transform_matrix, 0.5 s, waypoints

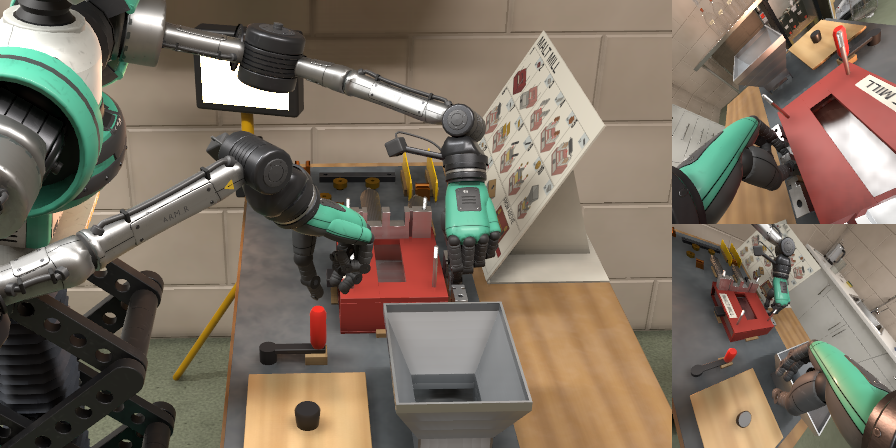R 415 -270 203, 0 0 -100, 82 57 0, 18, tips 15 31 124, 23 63 125, 6 64 125, -10 40 66, -21 39 60. L 608 -22 56, 0 1 -100, 0 100 1, 0, tips 16 -36 123, 16 -57 124, 6 -44 66, -10 -41 58, -21 -40 52. Base. Camera 385 -1299 858, 3 87 -49, 100 -4 0
right matrix: -0.567 0.824 -0.003 0.415 0.824 0.567 0.001 -0.270 0.003 -0.002 -1.000 0.203; gripper: 0.018; thumb: 0.015 0.031 0.124; index: 0.023 0.063 0.125; middle: 0.006 0.064 0.125; ring: -0.010 0.040 0.066; little: -0.021 0.039 0.060
left matrix: -1.000 -0.003 -0.004 0.608 -0.003 1.000 0.008 -0.022 0.004 0.008 -1.000 0.056; gripper: 0.000; thumb: 0.016 -0.036 0.123; index: 0.016 -0.057 0.124; middle: 0.006 -0.044 0.066; ring: -0.010 -0.041 0.058; little: -0.021 -0.040 0.052
base: 0.000 0.000 0.000

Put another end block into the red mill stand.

right matrix: -0.567 0.824 -0.003 0.414 0.824 0.567 0.001 -0.270 0.003 -0.002 -1.000 0.203; little: -0.022 0.039 0.060
left matrix: -1.000 0.005 -0.004 0.608 0.005 1.000 0.000 -0.021 0.004 0.000 -1.000 0.086; thumb: 0.017 -0.051 0.118; index: 0.018 -0.043 0.119; middle: 0.006 -0.044 0.064; ring: -0.010 -0.043 0.056; little: -0.021 -0.041 0.052
